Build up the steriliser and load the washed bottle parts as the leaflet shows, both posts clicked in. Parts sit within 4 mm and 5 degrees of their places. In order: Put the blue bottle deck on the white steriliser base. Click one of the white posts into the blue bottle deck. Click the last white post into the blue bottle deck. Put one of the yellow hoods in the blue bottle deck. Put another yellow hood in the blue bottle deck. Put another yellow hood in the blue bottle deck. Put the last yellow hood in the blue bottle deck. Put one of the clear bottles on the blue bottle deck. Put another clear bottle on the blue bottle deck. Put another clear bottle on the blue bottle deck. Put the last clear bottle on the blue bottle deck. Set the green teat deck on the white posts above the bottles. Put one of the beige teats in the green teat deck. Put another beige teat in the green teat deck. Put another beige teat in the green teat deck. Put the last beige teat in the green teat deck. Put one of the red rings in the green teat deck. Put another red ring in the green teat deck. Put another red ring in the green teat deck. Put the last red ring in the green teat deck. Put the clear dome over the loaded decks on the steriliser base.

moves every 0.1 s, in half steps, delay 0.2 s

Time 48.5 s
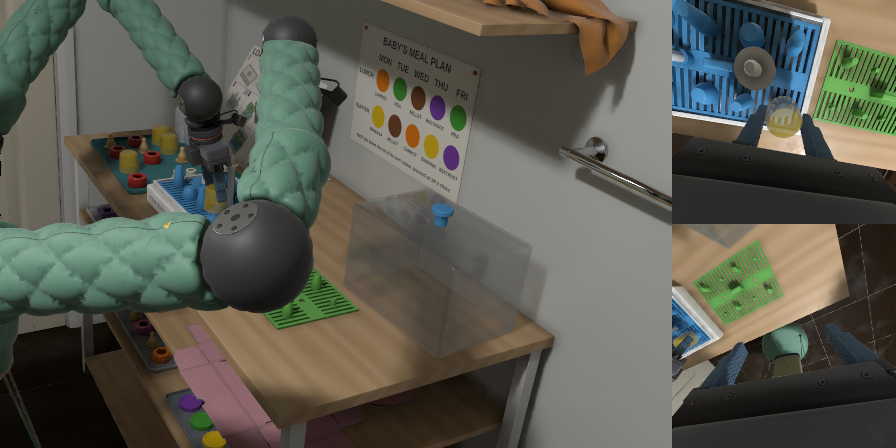C525 R487624556500600500531500405110e484596433 L452670635518598510551500414047e361573716

R498498499 L498528499
L498520500
L498510500502500500514
hold
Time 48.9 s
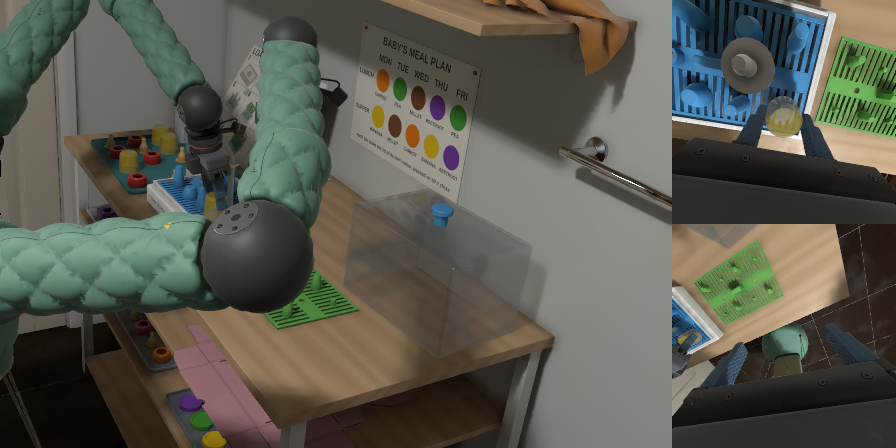C525 R487624556500600500531500405110e484596433 L452676636517598510551500414047e364574716

hold
hold
L498496499
L498484499
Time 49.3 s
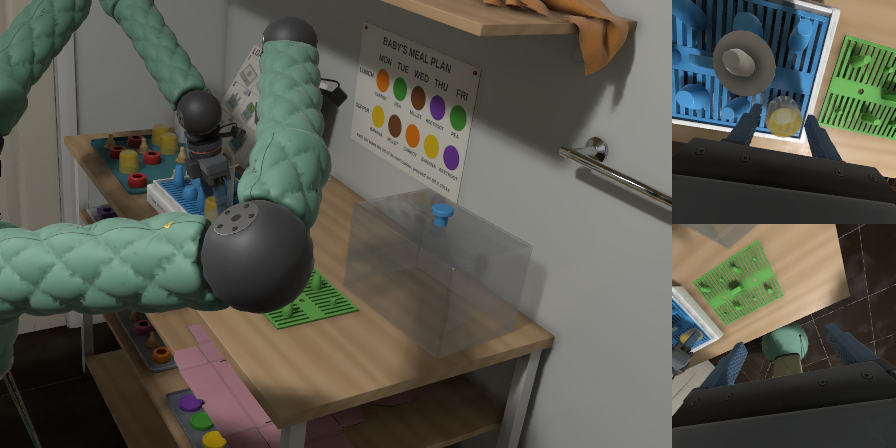C525 R487624556500600500531500405110e484596433 L452677636518598511551501414061e364574715

L498466499500500500507e493500504
L496440501
L492422508
L479430523498500500500
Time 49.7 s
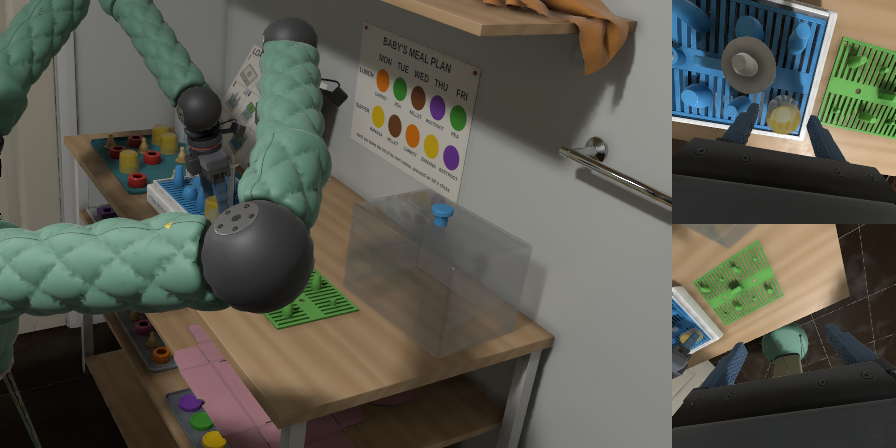C525 R487624556500600500531500405110e484596433 L452673636518598511551501414068e361573716

L463454544499500502500e434530532
L448480568497500505500e420558545
L440498584497500505500e407576551
L435508589497500505500e402590548
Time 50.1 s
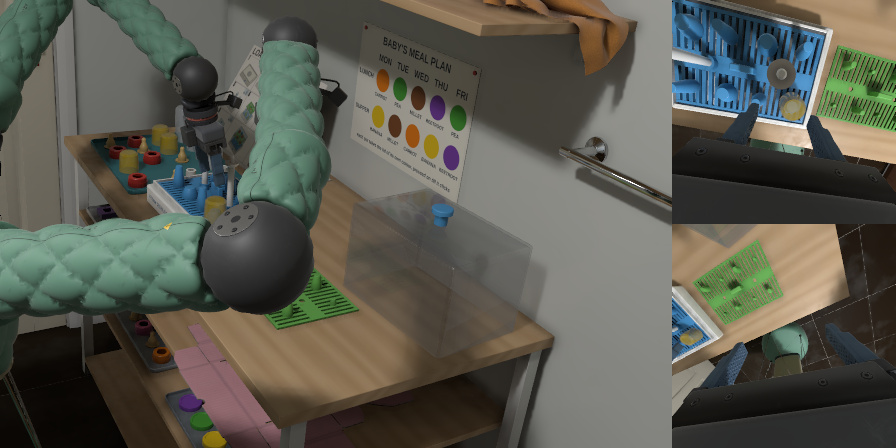C525 R486624555500600500531500405110e484596433 L446660643517598510551500414068e344578722

L434510587499500506500e405598543
L434508585499500506500e406608536
L434508585497500507500e406618530
L435508583e413626522
